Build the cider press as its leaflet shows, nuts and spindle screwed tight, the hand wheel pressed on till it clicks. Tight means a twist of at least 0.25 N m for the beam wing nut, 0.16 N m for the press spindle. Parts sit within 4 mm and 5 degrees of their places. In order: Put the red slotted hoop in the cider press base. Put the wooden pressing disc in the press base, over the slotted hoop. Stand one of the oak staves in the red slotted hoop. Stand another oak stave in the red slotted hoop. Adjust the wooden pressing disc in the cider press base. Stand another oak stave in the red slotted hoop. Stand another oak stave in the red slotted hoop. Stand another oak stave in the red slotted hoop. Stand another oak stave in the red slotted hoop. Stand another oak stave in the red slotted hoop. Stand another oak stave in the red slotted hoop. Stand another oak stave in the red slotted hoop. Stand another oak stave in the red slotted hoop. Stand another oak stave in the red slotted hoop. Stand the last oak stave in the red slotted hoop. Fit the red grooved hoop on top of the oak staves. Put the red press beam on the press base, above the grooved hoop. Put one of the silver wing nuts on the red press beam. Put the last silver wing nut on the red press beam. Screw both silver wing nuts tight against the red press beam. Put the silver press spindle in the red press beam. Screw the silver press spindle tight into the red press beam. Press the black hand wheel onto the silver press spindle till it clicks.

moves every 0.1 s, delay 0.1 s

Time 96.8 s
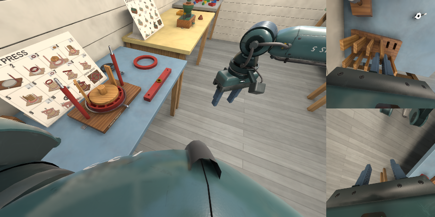C551 R555588326500600500404500473054e612523277 L336582284499600499593501464009e382504229 E514551

L527490550500492499500
L532499556500492499500
L534501555501492499500
L538500552501492500500
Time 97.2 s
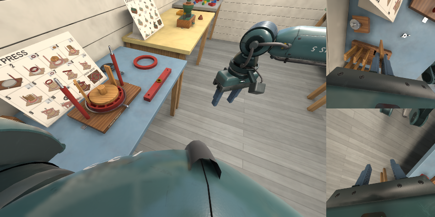C551 R555588326500600500404500473054e612523277 L347574304499600498596500474009e381500241 E514551

L540500549501492500500
L543500547501491500500
L545500546501491499500
L547500544500492499500
